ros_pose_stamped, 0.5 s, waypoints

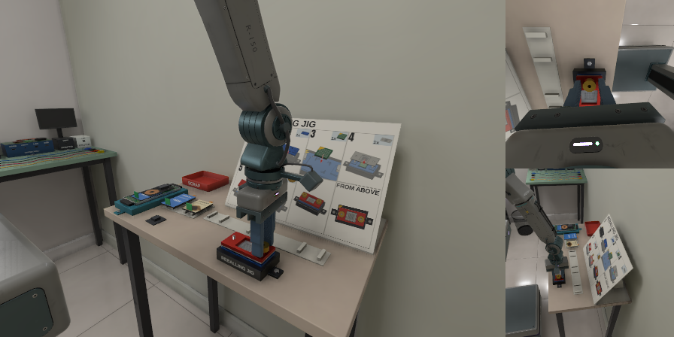R 448 -213 854, -1 0 -100, -100 -6 1, 32. Base. Camera 104 -419 1118, 80 53 -28, 56 -83 0
pose: {position: {x: 0.4482, y: -0.2131, z: 0.8539}, orientation: {x: 0.729, y: -0.685, z: -0.003, w: 0.001}}
gripper: {position: 0.0323}
base: {forward: 0.0000, left: 0.0000, turn_left: 0.000}

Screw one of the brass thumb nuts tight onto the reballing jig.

pose: {position: {x: 0.4487, y: -0.2120, z: 0.8541}, orientation: {x: 0.957, y: -0.290, z: -0.001, w: 0.001}}
